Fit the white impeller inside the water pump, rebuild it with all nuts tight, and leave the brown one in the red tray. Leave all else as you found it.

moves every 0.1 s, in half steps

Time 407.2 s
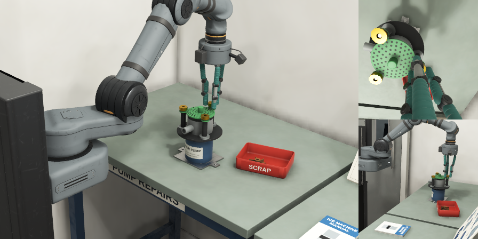C524 R532681685500600500478500598025e499594638

R500500500500596500500
R501500499500616500500
R501500499500620500500
R501500499499620501490e503502497
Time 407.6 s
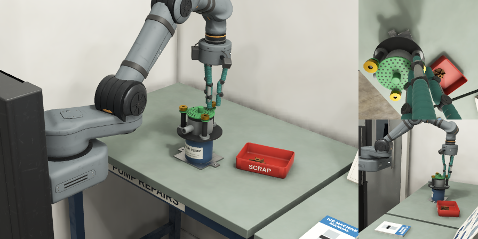C524 R532681685500600500554499584024e499593638

R501500499499620501500
R501500499499620501500
R500500497497618500500
R500500497497620500500
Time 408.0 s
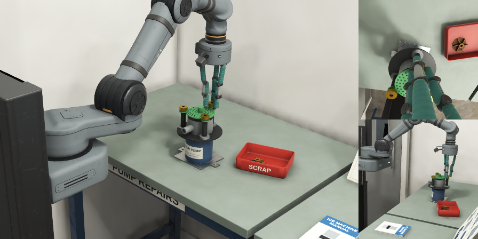C524 R532681685500600500599500510023e499593639

R500500497499620501500
R500500497499620501500
R500500497499620501500
R500500497499620501500
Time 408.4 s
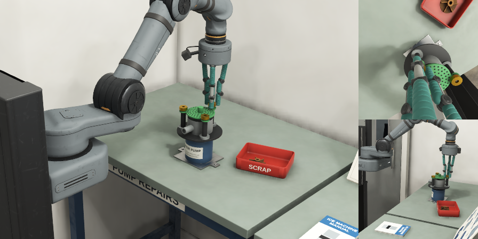C524 R532681685500600501570500428023e498592639

R500500497499620501500
R500500497499620501500
R499500499499618501500
R499500499499620501500e500502503
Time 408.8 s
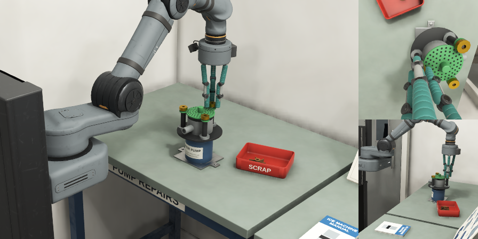C524 R532681685501600501487501401023e497591640

R499500499499620501500
R499500499499620501500
R499500499499620501500
R499500499499618501500
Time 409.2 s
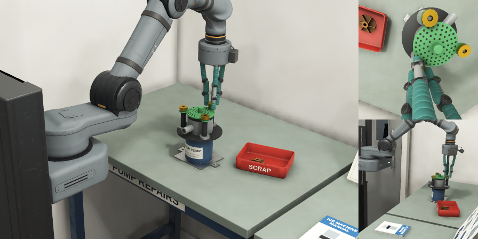C524 R532681685501600500414501449023e496590641

R500500500499618501500
R500500500499620501500
R500500500499610501500
R500498500499568501500
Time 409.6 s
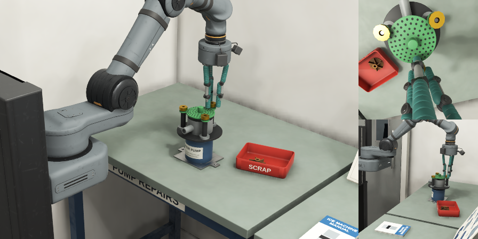C524 R532681685500600500406500533023e495590643

R500498500499524501500
hold
R500498500500500500500
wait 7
R500498500500500500511
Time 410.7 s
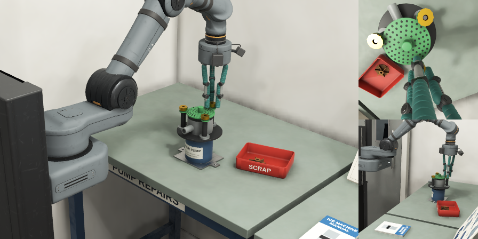C524 R532681685500600500410500543023e494590643

R500498500500492500500
R500498500500450500500
R500500500500406500500
R501500499500384500500
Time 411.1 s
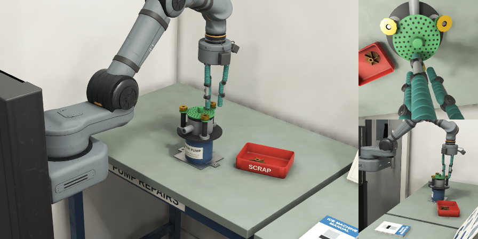C524 R532681685500600500400500497035e495590643

R501500499501380501500
R500500500501382501500
R499500501501382501500
R500500500500382500500
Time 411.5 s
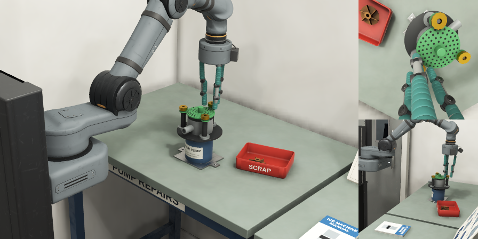C524 R532681685500600500441500420035e496591641

R500500500501382499500
R500500500503382500500
R499500499501382501500
R500500500500382500500
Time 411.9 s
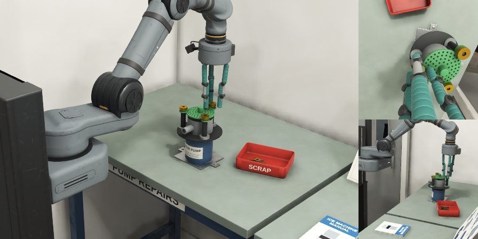C524 R532681685500600500526500403035e497591640

R500500500500382500500
R500500500500380500500
R501500499501382501500
R500500500501382501500
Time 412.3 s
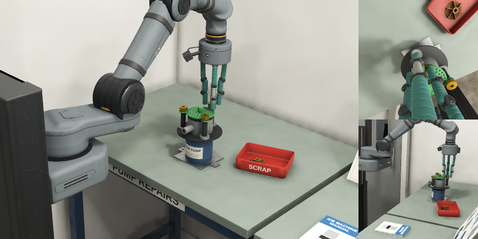C524 R532681685500600500592500460035e498592639

R500500500500382500500e508510494
R499500501500382500500
R500500500500382500500
R500502500500382500500
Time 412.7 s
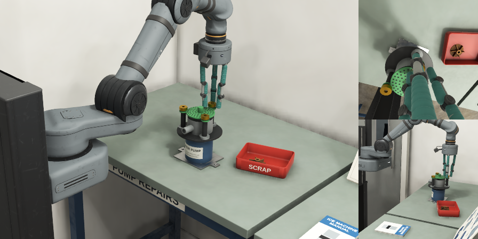C524 R532681685500600500588500547035e499593638

R500502500501380501500
R500500500501382501500
R501498499501382499500
R500500500501380499500
